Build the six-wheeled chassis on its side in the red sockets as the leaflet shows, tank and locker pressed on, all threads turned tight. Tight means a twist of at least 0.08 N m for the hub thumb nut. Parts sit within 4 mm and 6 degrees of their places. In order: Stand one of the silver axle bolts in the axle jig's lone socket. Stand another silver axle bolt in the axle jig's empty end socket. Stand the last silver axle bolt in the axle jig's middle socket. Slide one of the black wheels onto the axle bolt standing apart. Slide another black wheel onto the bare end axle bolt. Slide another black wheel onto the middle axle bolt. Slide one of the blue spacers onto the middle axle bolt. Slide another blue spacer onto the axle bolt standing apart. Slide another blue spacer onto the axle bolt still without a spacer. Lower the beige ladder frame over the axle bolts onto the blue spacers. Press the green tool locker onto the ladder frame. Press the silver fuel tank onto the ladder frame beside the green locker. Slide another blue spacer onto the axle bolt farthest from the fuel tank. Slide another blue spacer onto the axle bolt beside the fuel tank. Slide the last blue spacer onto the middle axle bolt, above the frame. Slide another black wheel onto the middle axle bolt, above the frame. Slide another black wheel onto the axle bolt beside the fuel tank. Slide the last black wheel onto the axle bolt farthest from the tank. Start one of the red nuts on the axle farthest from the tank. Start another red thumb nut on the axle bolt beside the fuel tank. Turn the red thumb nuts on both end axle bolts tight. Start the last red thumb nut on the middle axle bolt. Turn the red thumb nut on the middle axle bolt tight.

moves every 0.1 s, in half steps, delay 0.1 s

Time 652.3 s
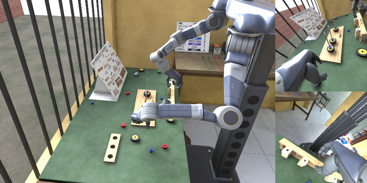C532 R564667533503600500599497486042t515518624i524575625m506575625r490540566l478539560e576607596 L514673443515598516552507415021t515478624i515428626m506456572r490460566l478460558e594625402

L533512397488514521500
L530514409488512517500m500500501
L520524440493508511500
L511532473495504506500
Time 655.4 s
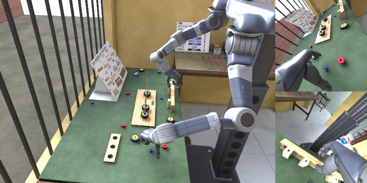C532 R564668534503600500599497486033t515522624i524570625m506570625r490540566l478539560e577608596 L522682416498600505541505409096t515513623i524394624m506394625r490460566l479461559e605625401

R502524500t500504500i500495500m500495500
R502524500t500505500i500495500m500495500e496502496
R502518500t500505500i500495500m500495500
R502510500500500502500t500505500i500495500m500495500
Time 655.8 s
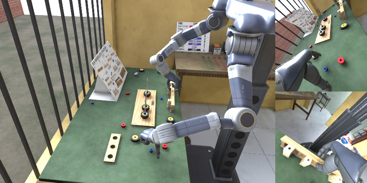C532 R564674534503600500599497486022t515527625i524564625m506564626r490540566l478539560e577609595 L522682416498600505541505409096t515513623i524394624m506394625r490460566l479461559e605625401

Rt500505500m500499500
R502502502t500508498i499496499m500496498r500500499l501500499
Rt501516494i498493497m500492496r500500497l501500497
Rt502523491i498489495m500489494
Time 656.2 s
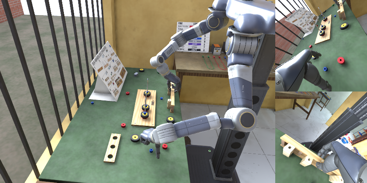C532 R564675534502600500599498486017t515530625i524562626m506562626r490540566l479539560e577609595 L522682416498600505541505409096t515513623i524394624m506394625r490460566l479461559e605625401

Ri498489496m500489495r500500497l501500497
R502496500i498488496r500500497l501500497 Lt500491501i500504501m500505500
R502480500500502500500r500500497 L502496502t500483501i500512501m500512500
R500462500500506500500r500500497l500500498 Lt500485501i500513501m500512500
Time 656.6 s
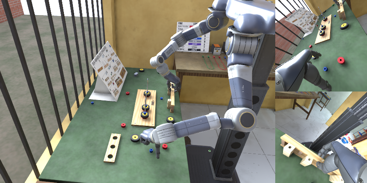C532 R564675534502600500599498486015t515531624i523561625m507561625r490540562l479539556e577609595 L522682416498600505541505409096t515510623i524395625m506395625r490460566l479461559e605625401

R488458495500522500500 L502496500t500487500i500512500m500512500
R479462488500540500500t503522492r500501497l500500498 Lt500486500i500511500m500512500
R473468485500550500500 Lt500486500i500511500m500512500
R469474485500556500500e519504512 Lt500487500i500511500m500512500
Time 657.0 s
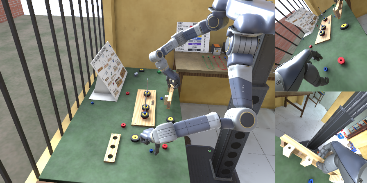C532 R561667533502600500595498469014t515531624i523561625m507561625r490540559l479539554e579608597 L522681416498600505541505409064t515491624i524412626m506411625r490460566l479461559e605625401

R470476483500558500500r499501499l500501499e521504512 Lt500497500i500512500m500512500
R470476483500556502500e523508510 Lt500498500i500505500m500505500
R472476483500556502500e525510509 Lt500498500i500505500m500505500
R472476483498556502500r500501499l500501499e523510508 Li500503500
